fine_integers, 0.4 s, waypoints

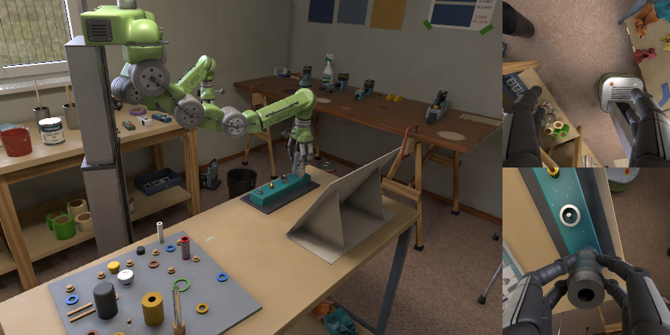R 650 -101 121, -1 0 -100, -21 98 0, 26, tips 19 -21 146, 18 21 146, -18 21 146, -18 -21 146. L 346 401 167, 0 0 -100, 0 -100 0, 126, tips 18 74 147, 18 -74 147, -18 -74 147, -18 74 147. Base. Camera 97 -1373 751, 24 87 -44, 97 -25 2
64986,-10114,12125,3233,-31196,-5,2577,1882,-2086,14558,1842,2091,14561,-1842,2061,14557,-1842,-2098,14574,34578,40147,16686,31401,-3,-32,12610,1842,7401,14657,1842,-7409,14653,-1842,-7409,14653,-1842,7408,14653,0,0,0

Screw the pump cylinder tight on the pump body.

64924,-10106,12218,-10309,-29594,5,1096,1867,-1281,14272,1842,786,14094,-1842,854,14168,-1842,-729,14086,34548,40130,16704,31409,-2,-13,12610,1842,7401,14657,1842,-7409,14653,-1842,-7409,14653,-1842,7408,14653,6,2,-1
